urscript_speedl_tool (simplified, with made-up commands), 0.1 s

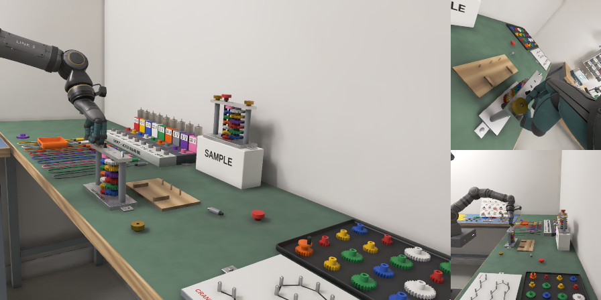R -307 218 939, 0 100 0, 68 0 -73, 0, tips 7 31 89, 15 48 91, 6 37 57. Base. Camera 333, 1 22 98, 100 -7 0

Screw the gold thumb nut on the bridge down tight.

speedl(in_tool([0.000, 0.000, -0.007, 0.00, 0.00, 0.00]), a=5)
rq_move(227)
set_thumb([-0.009, -0.053, 0.006])
set_index([-0.010, 0.064, 0.001])
set_middle([-0.005, 0.004, 0.020])
set_base([0.000, 0.000, 0.00])
